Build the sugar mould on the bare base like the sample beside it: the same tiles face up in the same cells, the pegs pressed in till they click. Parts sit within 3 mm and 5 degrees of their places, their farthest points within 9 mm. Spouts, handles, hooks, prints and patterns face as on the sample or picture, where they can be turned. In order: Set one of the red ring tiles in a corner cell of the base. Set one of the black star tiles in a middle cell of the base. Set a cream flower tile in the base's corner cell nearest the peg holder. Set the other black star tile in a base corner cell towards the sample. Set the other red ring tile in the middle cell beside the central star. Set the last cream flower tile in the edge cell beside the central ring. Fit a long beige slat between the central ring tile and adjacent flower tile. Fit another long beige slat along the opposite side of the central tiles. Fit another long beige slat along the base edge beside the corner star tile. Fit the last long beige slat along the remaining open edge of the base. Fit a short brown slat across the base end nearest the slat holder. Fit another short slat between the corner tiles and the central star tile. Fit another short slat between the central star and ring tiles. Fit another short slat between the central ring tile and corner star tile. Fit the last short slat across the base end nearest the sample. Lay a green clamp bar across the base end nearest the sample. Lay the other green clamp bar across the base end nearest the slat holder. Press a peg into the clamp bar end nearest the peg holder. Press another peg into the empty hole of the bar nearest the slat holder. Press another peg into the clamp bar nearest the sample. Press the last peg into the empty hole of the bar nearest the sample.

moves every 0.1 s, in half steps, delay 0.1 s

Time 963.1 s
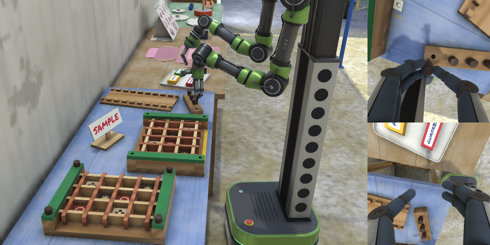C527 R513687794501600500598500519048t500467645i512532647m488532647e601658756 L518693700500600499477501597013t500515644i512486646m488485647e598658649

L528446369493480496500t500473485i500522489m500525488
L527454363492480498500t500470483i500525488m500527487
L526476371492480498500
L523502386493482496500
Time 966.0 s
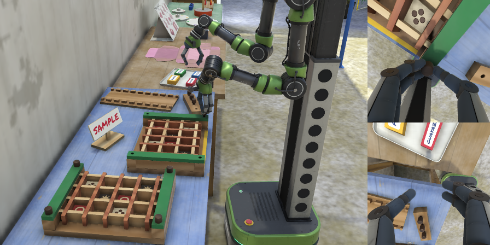C527 R513687794500600500598500519048t500467645i512532647m488532647e601658756 L525698663501600495458505591012t500515644i512486646m488486646e615658644

L504526499
L504520499
hold
hold
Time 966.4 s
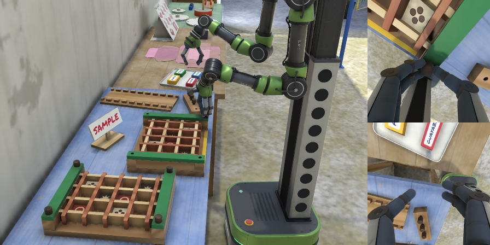C527 R513687794500600500598500519048t500467645i512532647m488532647e601658756 L525701663501600495458505591011t500514644i512486646m488485646e616658644

hold
L502518498
L502522498
hold
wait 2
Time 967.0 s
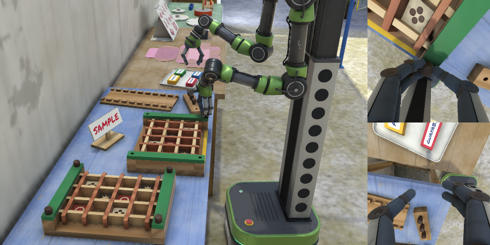C527 R513687794500600500598500519048t500467645i512532647m488532647e601658756 L524701663501600495458505591011t500514643i512486646m488485646e616658644

L504516499
L504508499
L504502499
L504498499
L504496499
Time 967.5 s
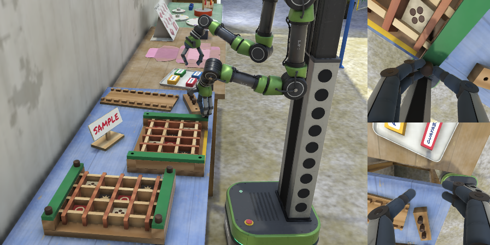C527 R513687794500600500598500519048t500467645i512532647m488532647e601658756 L525701663502600495458505591011t500514643i512486646m488485646e616658644

hold
Lt500476488i500521491m500523490
L502498498t500478489i500519492m500521491
Lt500475487i500521490m500524489
Lt500479490i500517493m500519492
Lt500493497i500506498m500507498
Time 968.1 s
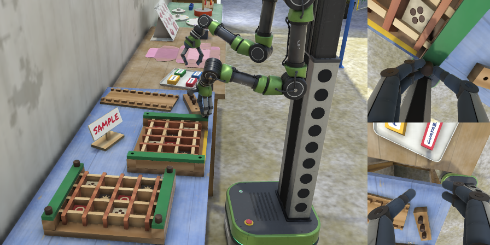C527 R513687794500600500598500519048t500467645i512532647m488532647e601658756 L525700663502600495458505591013t500515644i512485646m488484647e616658644

L502500500t500501500i500499500m500499500
Lt500502500i500498500m500498500
Lt500503500i500497500m500497500
Lt500504500i500496500m500496500
Lt500507501i500494500m500493500
Lt500505501i500494500m500495499
Li500496500
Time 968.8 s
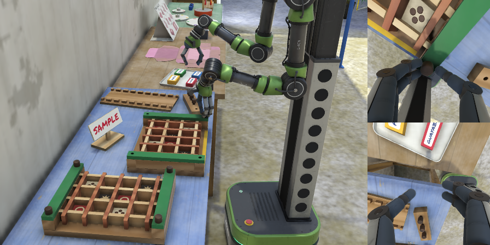C527 R513687794500600500598500519048t500467645i512532647m488532647e601658756 L525701663502600495458505591026t500521645i512479647m488478647e616658644

Lt500502501i500499500
L500490498
L500472498
L500452510500502500500
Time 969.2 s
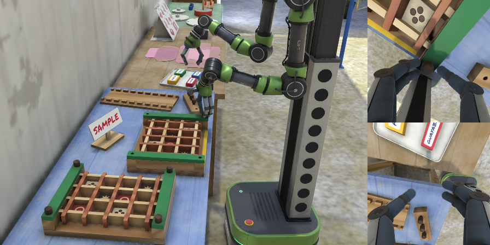C527 R513687794500600500598500519048t500467645i512532647m488532647e601658756 L525700663502600495458505591031t500524646i512477647m488476646e616658644

L496436530500504500500
L489442565500506500500
L480462602502508500500
L476488630502510500500
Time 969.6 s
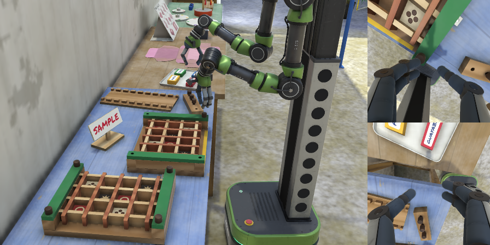C527 R513687794500600500598500519048t500467645i512532647m488532647e601658756 L523690670502600495461505592031t500524646i512477647m488476646e612658644

L474504644504510501500m500501500
L473514648504512501500
L475516648504512501500
L475518646506512501500
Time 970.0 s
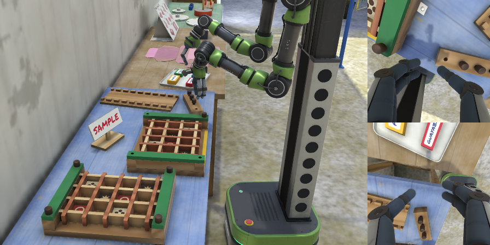C527 R513687794501600500598500519048t500467645i512532647m488532647e601658756 L518691695501600496467504594030t500524646i512477647m488477646e601658647

L473516646505512503500
L473518646506512501500
L473518648504512501500
L474522640504510501500
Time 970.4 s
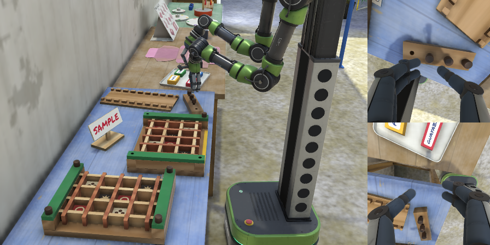C527 R513687794500600500598500519048t500467645i512532647m488532647e601658756 L513694721501600498474502597030t500524646i512477647m488477646e589656657

L475528626504508503500
L483536597504508503500
L490540563
L494534531
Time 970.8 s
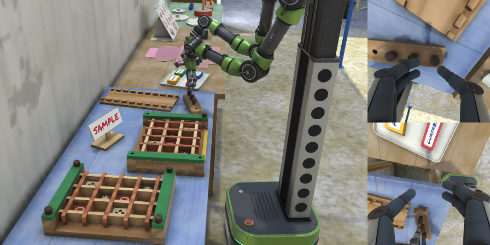C527 R513687794501600500598500519048t500467645i512532647m488532647e601658756 L509699743500600499479502598030t500524646i512477647m488477646e579650669

L498520512504500501500
hold
L500502498502500500500
hold
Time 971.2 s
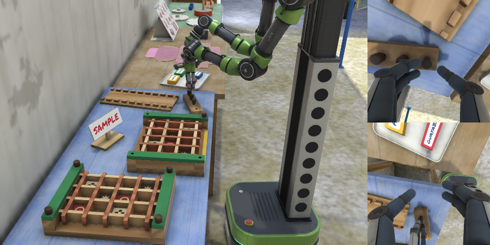C527 R513687794500600500598500519048t500467645i512532647m488532647e601658756 L509703746500600500480500598030t500524646i512477647m488477646e577649671

hold
L503508496
L503520496
L503528495
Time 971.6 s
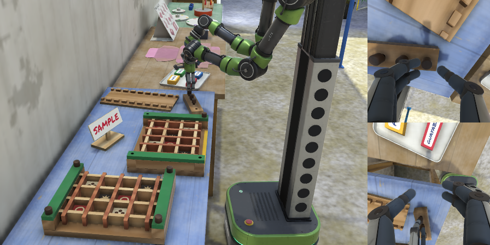C527 R513687794500600500598500519048t500467645i512532647m488532647e601658756 L509704746500600500480500598030t500524646i512477647m488477646e577649671

L503528496
L502518498
L502508498
hold
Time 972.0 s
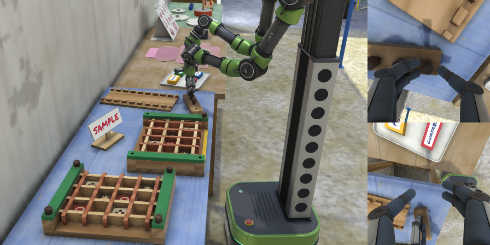C527 R513687794500600500598500519048t500467645i512532647m488532647e601658756 L509709745500600500480500598030t500524646i512477647m488477646e578649671

hold
L502500498t500495500i500504500m500503501
Li500505500m500504501
Lt500494500i500505500m500505500
Lt500494500i500505500m500506500
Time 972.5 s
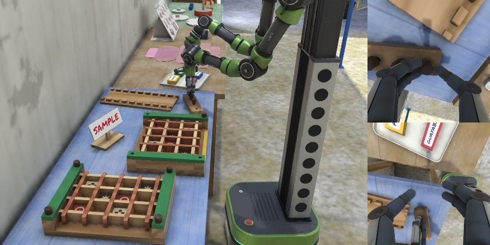C527 R513687794500600500598500519048t500467645i512532647m488532647e601658756 L509709745500600500480500598023t500520646i512480647m488480647e578649671

Lt500495500i500505500m500506500
Lt500494500i500505500m500505500
Lt500494497i500504498m500505498
L500496498t500482491i500513494m500514494
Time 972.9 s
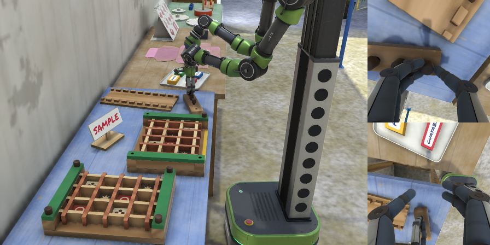C527 R513687794500600500598500519048t500467645i512532647m488532647e601658756 L509709745500600500480500598016t500516646i512484647m488483648e578649671

L500482498t500471483i500522489m500523488
L500462498t500469482i500525488m500526487
L502444498t500471483i500525488
L499432494
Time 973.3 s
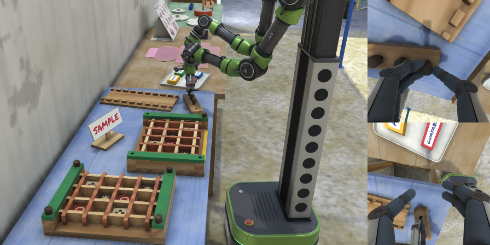C527 R513687794500600500598500519048t500467645i512532647m488532647e601658756 L509705745500600500480500598012t500513644i512484646m488485646e578649671

L489418475500498500500
L473410452498496500500
L451422419498494500500
L434446393496492499500
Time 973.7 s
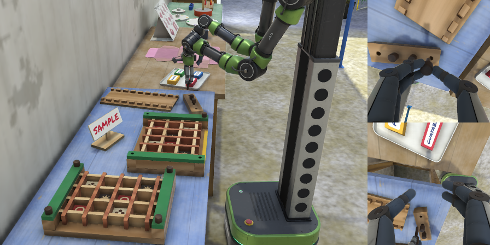C527 R513687794500600500598500519048t500467645i512532647m488532647e601658756 L506691740500600500478500598012t500513644i512484646m488485646e577649670

L423468375496490499500
L418482368496488499500
L417488365496488499500
L417490363496488499500
